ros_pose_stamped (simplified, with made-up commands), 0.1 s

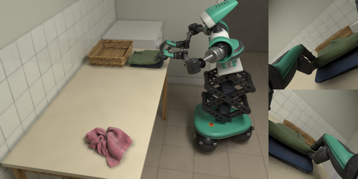R 561 -101 74, 74 -1 -67, 67 -2 74, 5, tips 16 31 123, 22 51 126, 4 50 128, -13 47 122, -28 49 110. L 568 106 78, 75 0 -66, -66 2 -75, 4, tips 15 -30 124, 21 -49 125, 5 -50 127, -13 -49 123, -28 -87 110. Base. Camera 336 2186 1046, 18 -84 -52, -98 -19 -4
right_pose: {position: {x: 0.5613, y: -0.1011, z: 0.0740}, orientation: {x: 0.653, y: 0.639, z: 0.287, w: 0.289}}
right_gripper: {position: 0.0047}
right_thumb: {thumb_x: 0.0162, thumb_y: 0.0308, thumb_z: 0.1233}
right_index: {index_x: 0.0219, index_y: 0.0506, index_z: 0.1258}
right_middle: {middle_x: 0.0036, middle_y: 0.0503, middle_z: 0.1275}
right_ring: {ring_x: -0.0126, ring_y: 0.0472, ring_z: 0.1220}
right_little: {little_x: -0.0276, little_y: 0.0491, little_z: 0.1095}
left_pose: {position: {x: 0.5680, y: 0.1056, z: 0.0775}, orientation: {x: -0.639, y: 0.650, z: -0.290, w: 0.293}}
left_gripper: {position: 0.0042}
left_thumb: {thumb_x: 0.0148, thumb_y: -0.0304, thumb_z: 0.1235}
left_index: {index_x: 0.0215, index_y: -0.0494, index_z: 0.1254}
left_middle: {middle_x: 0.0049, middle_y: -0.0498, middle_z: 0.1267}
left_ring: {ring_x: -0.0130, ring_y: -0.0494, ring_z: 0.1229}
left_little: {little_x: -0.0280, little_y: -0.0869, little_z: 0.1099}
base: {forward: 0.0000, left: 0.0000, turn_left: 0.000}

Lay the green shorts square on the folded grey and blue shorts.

right_pose: {position: {x: 0.5532, y: -0.1009, z: 0.0671}, orientation: {x: 0.653, y: 0.639, z: 0.286, w: 0.289}}
right_gripper: {position: 0.0000}
right_thumb: {thumb_x: 0.0206, thumb_y: 0.0694, thumb_z: 0.1047}
right_index: {index_x: 0.0176, index_y: 0.0249, index_z: 0.1122}
right_middle: {middle_x: 0.0052, middle_y: 0.0357, middle_z: 0.1183}
right_ring: {ring_x: -0.0126, ring_y: 0.0470, ring_z: 0.1219}
right_little: {little_x: -0.0275, little_y: 0.0491, little_z: 0.1095}
left_pose: {position: {x: 0.5604, y: 0.1054, z: 0.0700}, orientation: {x: -0.639, y: 0.650, z: -0.290, w: 0.293}}
left_gripper: {position: 0.0000}
left_thumb: {thumb_x: 0.0197, thumb_y: -0.0696, thumb_z: 0.1045}
left_index: {index_x: 0.0180, index_y: -0.0258, index_z: 0.1128}
left_middle: {middle_x: 0.0050, middle_y: -0.0351, middle_z: 0.1181}
left_ring: {ring_x: -0.0122, ring_y: -0.0471, ring_z: 0.1220}
left_little: {little_x: -0.0272, little_y: -0.0883, little_z: 0.1094}
